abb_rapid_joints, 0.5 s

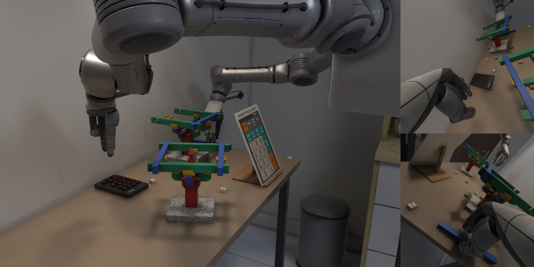R joints 48 38 -39 58 94 -81 -85, 679 -280 820, 0 0 -100, -15 99 0, 29, tips 15 28 134, 25 73 135, 7 73 135, -11 44 71. L joints 50 87 -72 122 64 -32 25, 574 355 979, 0 0 -100, -82 57 0, 25, tips 15 -30 134, 25 -71 135, 7 -71 135, -11 -43 71. Torso joints 792. Base. Camera -129 960 1288, 55 -78 -29, -82 -58 0
T_ROB_R: MoveAbsJ [47.8,37.6,-38.8,58.3,93.8,-81.4,-84.7], vmax, fine, tool0;
T_ROB_R: g_MoveTo 29.0;
T_ROB_R: Set_thumb [14.9,28.0,133.8];
T_ROB_R: Set_index [25.1,73.5,135.0];
T_ROB_R: Set_middle [6.7,72.9,135.4];
T_ROB_R: Set_ring [-10.6,43.6,70.8];
T_ROB_L: MoveAbsJ [50.3,87.2,-71.7,122.2,64.2,-32.3,24.6], vmax, fine, tool0;
T_ROB_L: g_MoveTo 25.0;
T_ROB_L: Set_thumb [15.1,-29.8,134.5];
T_ROB_L: Set_index [25.2,-70.8,135.3];
T_ROB_L: Set_middle [6.9,-71.2,134.9];
T_ROB_L: Set_ring [-11.0,-43.4,71.1];
Set_torso [791.7];
Set_base [0.0,0.0,0.0];

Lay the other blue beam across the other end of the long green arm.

T_ROB_R: MoveAbsJ [48.0,36.1,-39.4,55.3,93.0,-81.0,-86.9], vmax, fine, tool0;
T_ROB_R: g_MoveTo 14.0;
T_ROB_R: Set_thumb [16.4,34.5,134.0];
T_ROB_R: Set_index [25.1,64.8,135.4];
T_ROB_R: Set_middle [6.7,62.8,135.5];
T_ROB_R: Set_ring [-10.6,44.1,70.5];
T_ROB_L: g_MoveTo 25.5;
T_ROB_L: Set_thumb [15.0,-29.5,134.5];
T_ROB_L: Set_middle [6.9,-71.3,134.9];
T_ROB_L: Set_ring [-11.1,-43.8,70.5];
